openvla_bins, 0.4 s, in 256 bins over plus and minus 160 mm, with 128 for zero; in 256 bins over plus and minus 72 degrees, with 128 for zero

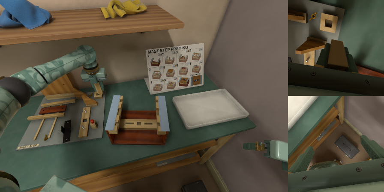R 417 192 428, 14 34 93, 94 25 -23, 110. L -250 -42 703, -1 66 75, 99 -10 9, 28. Base. Head 20 46. Camera 586, 0 -69 -72

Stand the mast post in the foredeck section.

128 128 128 128 128 128 255 153 158 65 133 129 132 0 128 128 128 128 128
